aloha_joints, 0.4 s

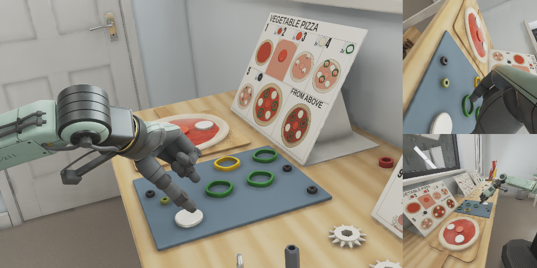R joints 43 -6 109 38 -71 -101, 491 -216 914, 40 -38 -83, 71 71 1, 49, tips 20 9 149, 19 103 150, 8 52 89, -13 49 80. Torso joints 775. Base. Camera 103 -758 1299, 57 72 -39, 74 -66 -12
[0.745, -0.113, 1.894, 0.671, -1.247, -1.767, 0.43, 0.020, 0.009, 0.149, 0.019, 0.103, 0.150, 0.008, 0.052, 0.089, -0.013, 0.049, 0.080, 0.775, 0.000, 0.000, 0.000]

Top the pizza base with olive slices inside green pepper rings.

[0.810, -0.114, 1.867, 0.691, -1.264, -1.828, 0.42, 0.020, 0.009, 0.149, 0.020, 0.102, 0.151, 0.008, 0.052, 0.090, -0.013, 0.049, 0.080, 0.775, 0.000, 0.000, 0.000]
